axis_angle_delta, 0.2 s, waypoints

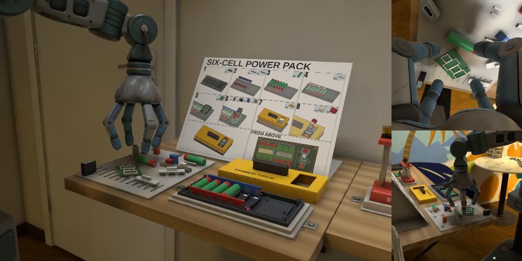R 483 -159 869, -14 -1 -99, -68 -72 10, 76, tips 0 -47 157, 48 0 158, 0 48 157, -48 0 157. Base. Camera -248 -485 1095, 94 23 -24, 24 -97 2

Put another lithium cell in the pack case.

position: 0.7 -0.3 0.1; rotation: 0.02 -0.15 0.99 18.2; gripper: 5.5; thumb: 0.0 1.1 0.0; index: -1.2 0.0 0.0; middle: 0.0 -1.2 0.0; ring: 1.2 0.0 0.0
base: 0.0 0.0 0.0
